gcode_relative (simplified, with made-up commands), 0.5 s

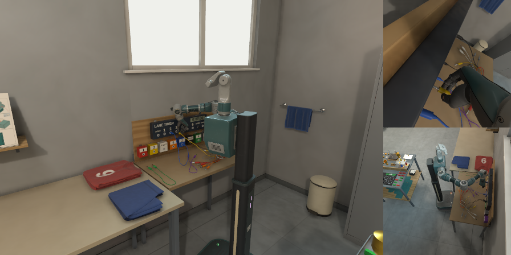R 620 -258 1007, 25 19 -95, -28 -92 -26, 9, tips 14 34 124, 24 57 126, 6 59 125, -10 43 56, -22 42 51. Base. Camera -601 1145 1556, 59 -76 -26, -79 -61 0

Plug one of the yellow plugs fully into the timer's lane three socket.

G91 G1 X4.4 Y-2.6 Z3.9 A-0.4 B-2.6 C-0.7 S0.0
